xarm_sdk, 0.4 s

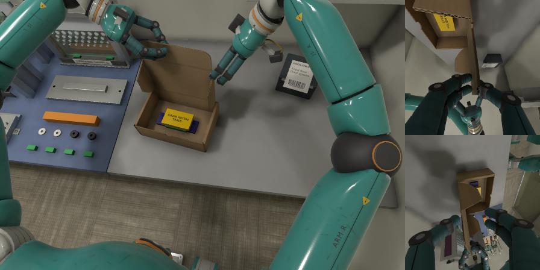R 591 -75 1039, -11 51 -85, -98 10 19, 44, tips 0 -31 145, 12 30 146, -12 30 147. L 623 86 1047, 1 -79 -61, 99 -8 12, 2, tips 0 11 145, 12 -8 147, -12 -8 146. Base. Camera 208 -162 1505, 39 17 -90, 24 -97 -8
right.set_servo_cartesian([590.7, -75.3, 1039.2, 167.5, 29.4, -102.0])
right.set_gripper_position(297)
right.move_thumb(0.0, -31.4, 145.1)
right.move_index(11.5, 29.6, 146.2)
right.move_middle(-11.5, 29.9, 146.5)
left.set_servo_cartesian([622.6, 85.8, 1047.3, 169.4, 51.5, 77.3])
left.set_gripper_position(15)
left.move_thumb(0.0, 11.4, 145.0)
left.move_index(11.5, -8.3, 146.8)
left.move_middle(-11.5, -7.5, 146.5)
base.move(0.0, 0.0, 0.0)

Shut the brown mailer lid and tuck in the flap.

right.set_servo_cartesian([593.5, -73.6, 1038.5, 168.3, 29.4, -101.1])
right.set_gripper_position(298)
right.move_thumb(0.0, -31.5, 145.1)
right.move_index(11.5, 30.7, 146.4)
right.move_middle(-11.5, 30.3, 146.6)
left.set_servo_cartesian([617.3, 86.1, 1045.7, 148.6, 47.7, 61.4])
left.set_gripper_position(0)
left.move_thumb(0.0, -10.0, 133.0)
left.move_index(11.5, 9.0, 137.4)
left.move_middle(-11.5, 9.5, 137.5)
